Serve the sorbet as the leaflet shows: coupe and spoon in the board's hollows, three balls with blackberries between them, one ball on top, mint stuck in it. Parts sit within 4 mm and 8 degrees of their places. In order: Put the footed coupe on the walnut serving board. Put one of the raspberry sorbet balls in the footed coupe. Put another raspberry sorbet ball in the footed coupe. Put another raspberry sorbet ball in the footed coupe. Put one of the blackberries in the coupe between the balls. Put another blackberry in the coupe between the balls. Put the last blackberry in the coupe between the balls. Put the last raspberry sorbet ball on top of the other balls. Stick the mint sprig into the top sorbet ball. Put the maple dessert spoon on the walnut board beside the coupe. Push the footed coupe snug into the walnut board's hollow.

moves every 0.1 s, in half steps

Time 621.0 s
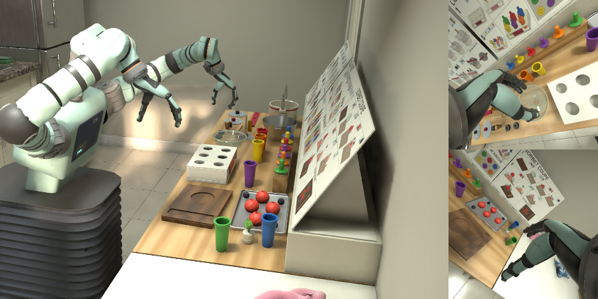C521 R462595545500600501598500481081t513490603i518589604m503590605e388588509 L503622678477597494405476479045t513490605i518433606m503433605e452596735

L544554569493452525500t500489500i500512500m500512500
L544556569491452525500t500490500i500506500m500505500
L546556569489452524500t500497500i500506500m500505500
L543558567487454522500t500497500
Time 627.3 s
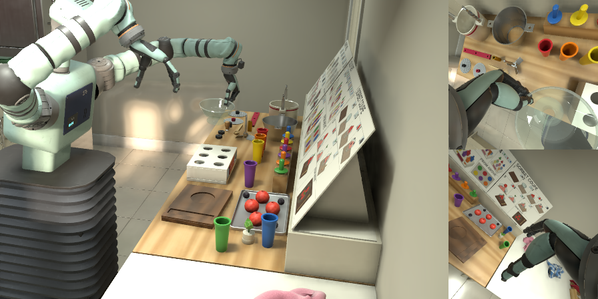C521 R461572545501600500598499482081t513490603i518589604m503590605e385566511 L506627705464580452450440437000t516466604i519457606m505457604e441585743

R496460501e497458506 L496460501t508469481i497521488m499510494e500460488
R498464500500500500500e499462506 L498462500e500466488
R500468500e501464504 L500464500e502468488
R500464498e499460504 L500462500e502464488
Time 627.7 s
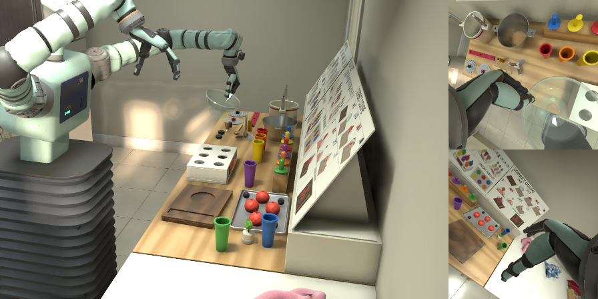C521 R462564545500600500598500482081t513490603i518589604m503590605e384558513 L506619705463580452451440437000t521466604i518457606m505463601e441576742

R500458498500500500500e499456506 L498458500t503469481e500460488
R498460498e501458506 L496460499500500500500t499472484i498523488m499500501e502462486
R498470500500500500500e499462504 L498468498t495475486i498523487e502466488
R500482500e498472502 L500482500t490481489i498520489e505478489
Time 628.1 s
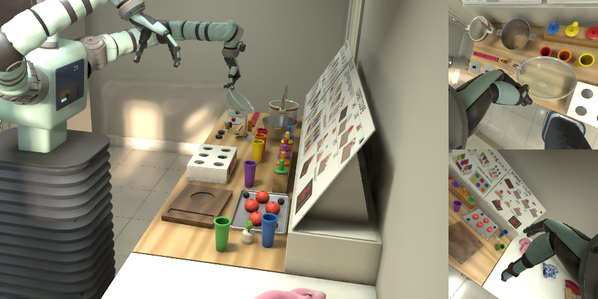C521 R462557545500600500598500481081t513490603i518589604m503590605e383548514 L506612705463580453451440437000t526444593i516473598m504465600e440568740

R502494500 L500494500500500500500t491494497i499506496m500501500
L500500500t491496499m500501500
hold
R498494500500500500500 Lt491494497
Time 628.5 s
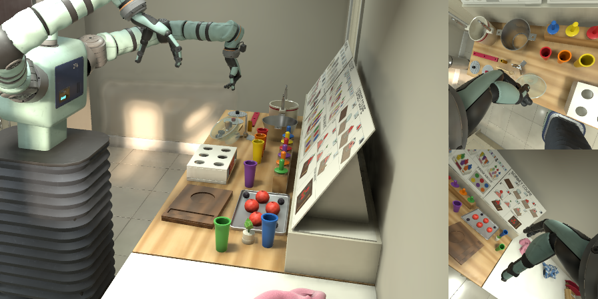C521 R463557545500600500598500481081t513490603i518589604m503590605e383547514 L507613705463580453451440437000t527445594i516472598m504466600e441567739

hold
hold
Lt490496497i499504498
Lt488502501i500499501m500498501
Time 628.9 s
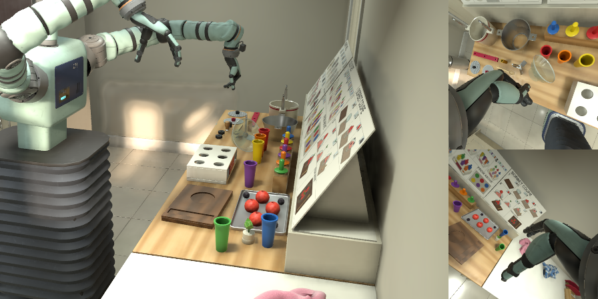C521 R462557545500600500598500481081t513490603i518589604m503590605e383547514 L506612705463580452451440437000t528446594i516471599m504466600e441567739

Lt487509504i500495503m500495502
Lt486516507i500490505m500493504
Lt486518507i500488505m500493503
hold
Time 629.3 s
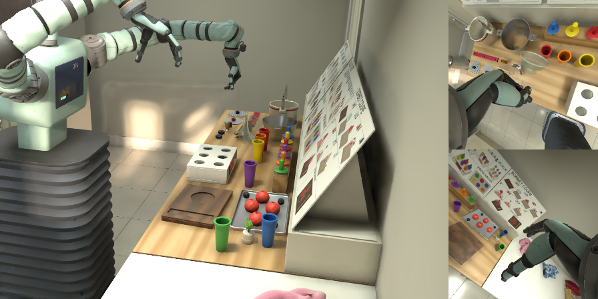C521 R463557545500600500598500481081t513490603i518589604m503590605e383547514 L506612705463580453451440437000t526452596i516465603m504459604e441567739

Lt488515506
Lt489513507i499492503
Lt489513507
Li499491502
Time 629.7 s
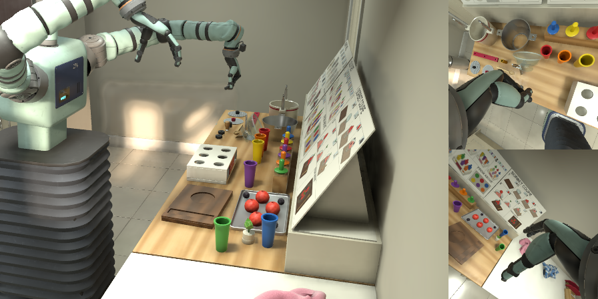C521 R462557545500600500598500481081t513490603i518589604m503590605e383547514 L506612705463580453451440437000t525456598i516464603m504457604e441567739

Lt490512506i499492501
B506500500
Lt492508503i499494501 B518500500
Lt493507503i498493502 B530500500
